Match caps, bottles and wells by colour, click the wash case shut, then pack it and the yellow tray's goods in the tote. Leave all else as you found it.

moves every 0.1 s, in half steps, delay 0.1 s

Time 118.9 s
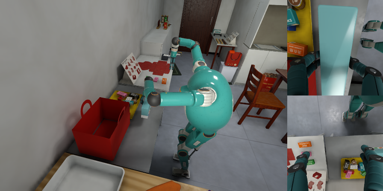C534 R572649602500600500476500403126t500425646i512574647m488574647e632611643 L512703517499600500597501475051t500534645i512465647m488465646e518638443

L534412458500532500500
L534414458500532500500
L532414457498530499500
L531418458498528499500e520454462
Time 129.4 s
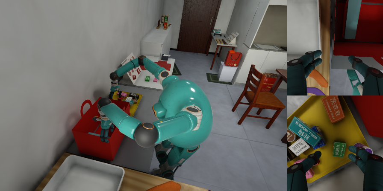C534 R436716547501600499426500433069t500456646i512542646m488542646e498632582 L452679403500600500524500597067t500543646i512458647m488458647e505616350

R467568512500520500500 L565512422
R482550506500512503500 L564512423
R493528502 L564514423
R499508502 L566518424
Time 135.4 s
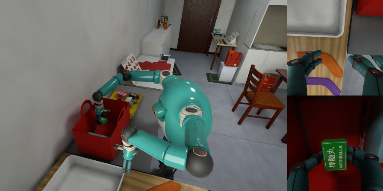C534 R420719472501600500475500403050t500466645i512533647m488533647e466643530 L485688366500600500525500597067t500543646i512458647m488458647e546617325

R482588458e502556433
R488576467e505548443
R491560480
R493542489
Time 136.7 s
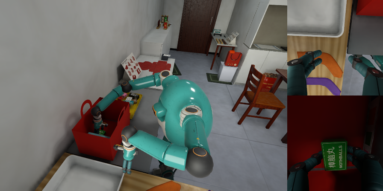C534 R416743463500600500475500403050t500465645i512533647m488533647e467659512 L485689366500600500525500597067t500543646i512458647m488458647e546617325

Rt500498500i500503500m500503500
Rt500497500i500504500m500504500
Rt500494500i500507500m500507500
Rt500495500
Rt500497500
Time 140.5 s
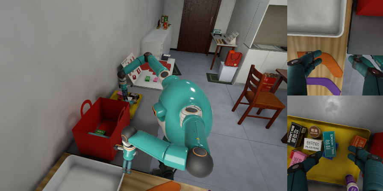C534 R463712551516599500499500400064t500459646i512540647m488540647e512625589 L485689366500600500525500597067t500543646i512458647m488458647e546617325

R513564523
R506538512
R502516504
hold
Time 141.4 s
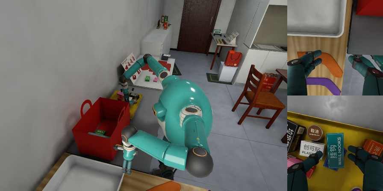C534 R466726556517598501501500400064t500459646i512540647m488540647e511629589 L485688366500600500525500597067t500543646i512458647m488458647e546617325

R499532502
R500518500
hold
hold
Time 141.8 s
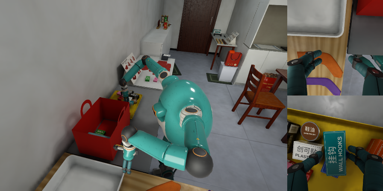C534 R465732556517599502500502400064t500459646i512540647m488540647e508632588 L485689366500600500525500597067t500543646i512458647m488458647e546617324

hold
Rt500505500i500495500m500495500
hold
Rt500505500i500495500m500500499
Rt500505500i500495500m500501500
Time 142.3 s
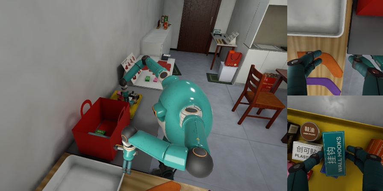C534 R466732556517599501500501400057t500463646i512537647m488538647e508632588 L485689366500600500525500597067t500543646i512458647m488458647e546617324

Rt500505500i500495500
Rt500505500i500495500
Rt500505500i500495500
Rt500502499i500498499m500499500
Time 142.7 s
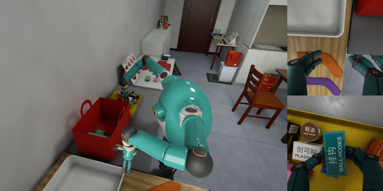C534 R466733556517599502500502400051t500468646i512532647m488539647e508632588 L485689366500600500525500597067t500543646i512458647m488458647e546617324

Rt500505499i500496499m500495500
Rt500509498i500493498m500492499
R500494500t500510498i500491498m500492499
R500480500t500510498i500489498m500494499
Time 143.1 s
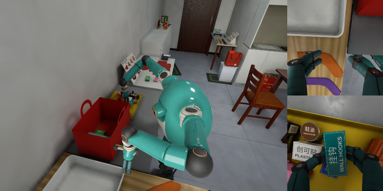C534 R466733556517599502500501400048t500470645i512532647m488536646e508632588 L485689366500600500525500597067t500543646i512458647m488458647e546617324

R498462493500502500500t500510498i500488498m500495500
R492442481
R487426469500504500500
R482418455500506500500
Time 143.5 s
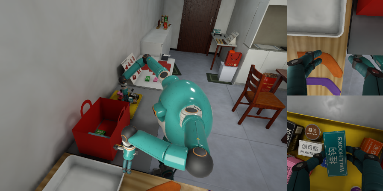C534 R464722553517599501499502400045t500471645i512532647m488534646e510629589 L485688366500600500525500597067t500543646i512458647m488458647e546617324

R480416448500506500500
R480416445500504500500
R478418444498506499500
R473420440498508499500e465488477
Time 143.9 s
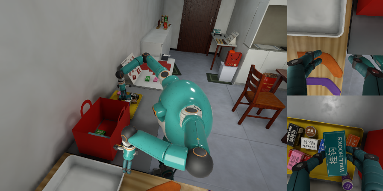C534 R460704542516599501495501400045t500470645i512532647m488533646e507625587 L485689366500600500525500597067t500543646i512458647m488458647e546617324

R469426437500508500500e457484468
R467430433500508500500e452490464
R464434430498508499500e448492459
R462448426500508497500
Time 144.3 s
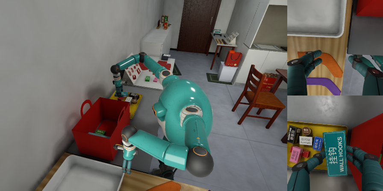C534 R453687527517599499489501401045t500470645i512532647m488533646e499622581 L485688366500600500525500597067t500543646i512458647m488458647e546616325

R457448419499510502500
R457458417500510500500
R461476415500510500500
R466500409497508500500
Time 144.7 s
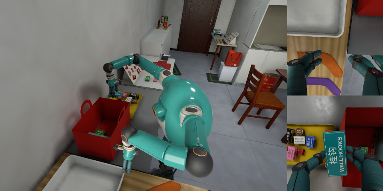C534 R444677509517598498482501402045t500470645i512532647m488533646e486622568 L485689366500600500525500597067t500543646i512458647m488458647e546617325

R473526409497508500500e453512434
R483548415500506500500e459518436
R493564423e465528444
R501572429499502502500
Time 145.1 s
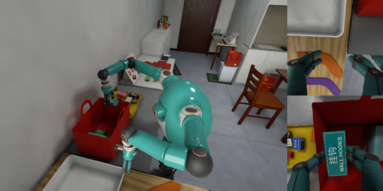C534 R439684490518598497477501403045t500470645i512532647m488533646e475625553 L485688366500600500525500597067t500543646i512458647m488458647e546617325

R503580436
R506582441
R509586443
R510588446500502500500
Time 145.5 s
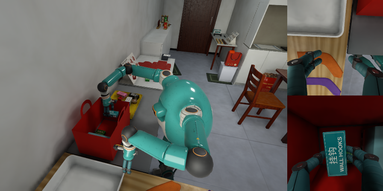C534 R440702476517598496476501403045t500470645i512532647m488533646e469634543 L485688366500600500525500597067t500543646i512458647m488458647e546617325

R510588449e488542454
R510588449
R510588449
R510588449
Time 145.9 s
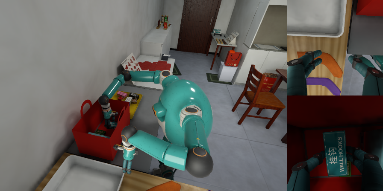C534 R442722464518598496475501403045t500470645i512532647m488533646e466644532 L485689366500600500525500597067t500543646i512458647m488458647e546617325

R508580458
R507566469
R504550483
R502536494e503516487
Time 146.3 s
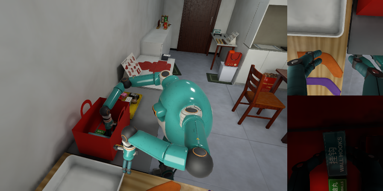C534 R444739456518598496475501403045t500470645i512532647m488533646e466656522 L485689366500600500525500597067t500543646i512458647m488458647e546617325

R500524500e502506494
hold
hold
hold
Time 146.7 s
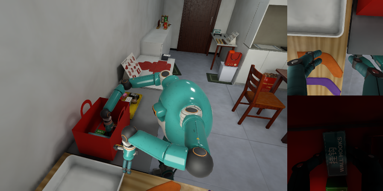C534 R444743456517598496475501403045t500470645i512532647m488533646e467658520 L485688366500600500525500597067t500543646i512458647m488458647e546617325

R500500500
R500502500
R500506500
R500510500
R500500500
hold
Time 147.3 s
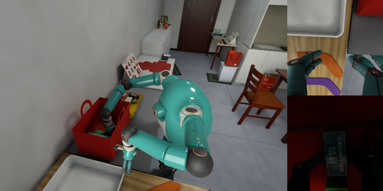C534 R444743455517598496475500403045t500470646i512532647m488533646e467658520 L485688366500600500525500597067t500543646i512458647m488458647e546617325

Rt500511497m500495499
hold
hold
hold
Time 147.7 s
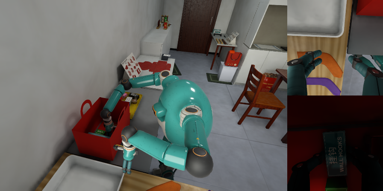C534 R444743455517598496475500403045t500470645i512532647m488533646e467658520 L485689366500600500525500597067t500543646i512458647m488458647e546617325

Ri500490498
Rt500505499i500494499m500498500
R500498500t500496500i500502500m500502501
Rt500491500i500506500m500505501
Rt500491500i500507500m500505500
Rt500493500
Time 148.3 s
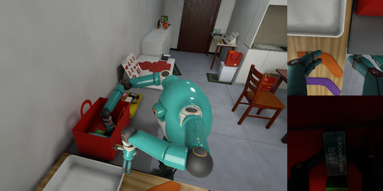C534 R444743455517598496475501403051t500467646i512534647m488535647e467658520 L485689366500600500525500597067t500543646i512458647m488458647e546617325

Rt500497500i500502500
hold
hold
hold
R500484503t500497500i500503500m500502500
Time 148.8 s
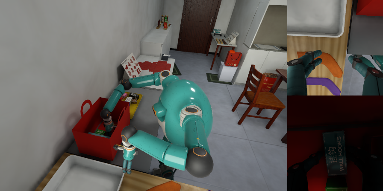C534 R444743455517598496475501403061t500460646i512538647m488539646e467658520 L485689366500600500525500597067t500543646i512458647m488458647e546617325

R499466507
R492442519500504503500t500498500i500502500m500502500
R487422533503508502500
R482408542503510502500
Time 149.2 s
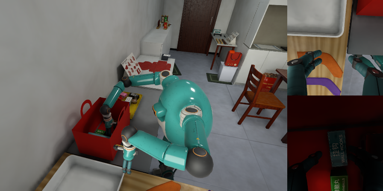C534 R443733459516599496473501404065t500458646i512541647m488540646e466654523 L485689366500600500525500597067t500543646i512458647m488458647e546617325

R484406546503512502500e501438547
R483406547503512502500e505436545
R480404548503512502500
R480406551503512502500
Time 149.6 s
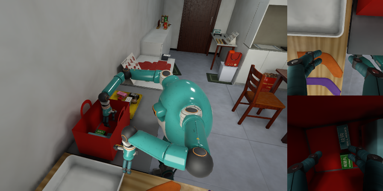C534 R439712469513599497465502406065t500458646i512541647m488541646e466641534 L485688366500600500525500597067t500543646i512458647m488458647e546617325

R478408554503512505500
R477414558503512505500
R474418564503512502500
R471426572503512502500e521458537
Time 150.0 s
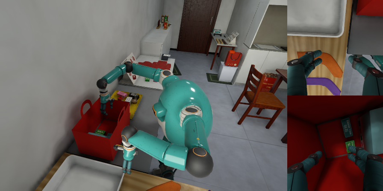C534 R433692481509600498456502410065t500458646i512541647m488541646e470630543 L485689366500600500525500597067t500543646i512458647m488458647e546617325

R466434578503512505500e523462539
R464448587503512505500e523474539
R462464592502512504500e523486539
R459478596502510504500e521492535
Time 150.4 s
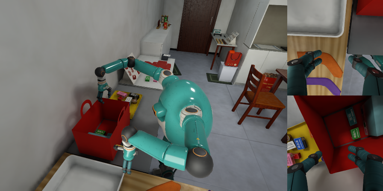C534 R426679499506600499448503415065t500458646i512541647m488541646e475623552 L485689366500600500525500597067t500543646i512458647m488458647e546617325

R460496598502510504500e516500531
R458512597502510504500e516506528
R459528596502508504500
R465550582502506504500
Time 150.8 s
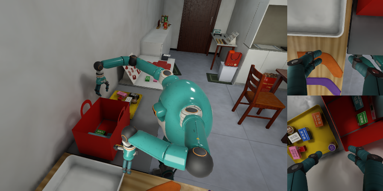C534 R418678518503600500442502419065t500458646i512541647m488541646e479622559 L485689366500600500525500597067t500543646i512458647m488458647e546617325

R472576564500506503500
R482594539500504503500
R491604518500502503500
R496606505e494542501
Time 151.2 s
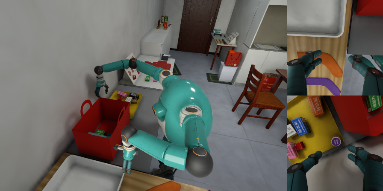C534 R411697533501600500438501421065t500458646i512541647m488541646e480630563 L485689366500600500525500597067t500543646i512458647m488458647e546617325

R500604500e494540495
R500594500e495540493
R498572499
R500546500499500502500
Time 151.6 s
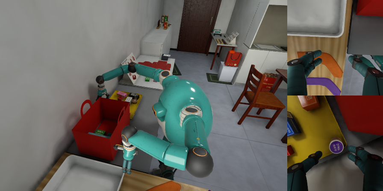C534 R411718534501600500438500421065t500458646i512541647m488541646e478639562 L485688366500600500525500597067t500543646i512458647m488458647e546617325

R498516499
hold
hold
hold
R500524500
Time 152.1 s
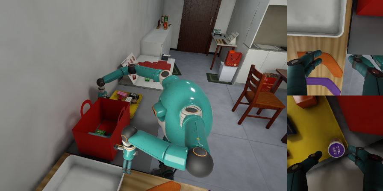C534 R411722533500600500438499421065t500458646i512541647m488541646e478642561 L485688366500600500525500597067t500543646i512458647m488458647e546617325

R500546497503502500500
R498550496
R498538499500500500500
R500522500
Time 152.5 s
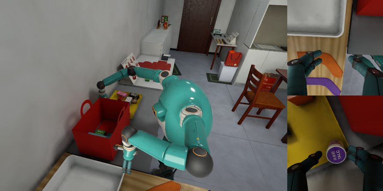C534 R411730533500600501438501422065t500458646i512541647m488541646e477646559 L485689366500600500525500597067t500543646i512458647m488458647e546617325

hold
hold
hold
Rt500504500i500496500m500496500
Rt500505500i500495500m500495500
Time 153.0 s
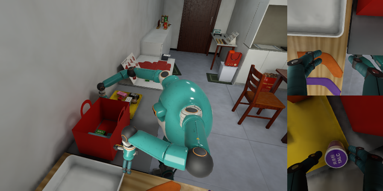C534 R411733533500600500438500422065t500458646i512541647m488541646e477648559 L485689366500600500525500597067t500543646i512458647m488458647e546617325

Rt500505500i500495500m500495500
Rt500505500i500495500m500495500
Rt500505500i500495500m500495500
Rt500505500i500495500m500495500
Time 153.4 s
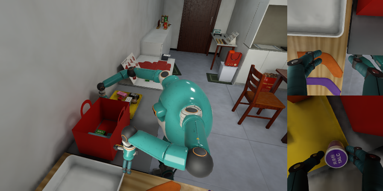C534 R411733533500600500438500422053t500464646i512535647m488535646e477648559 L485689366500600500525500597067t500543646i512458647m488458647e546617325

Rt500505500i500495500m500495500
Rt500505500i500495500m500495500
Rt500500499i500495500m500501500
Rt500503499i500498499m500498499
Rt500507499i500496499m500495499
Rt500512498i500494499m500492499
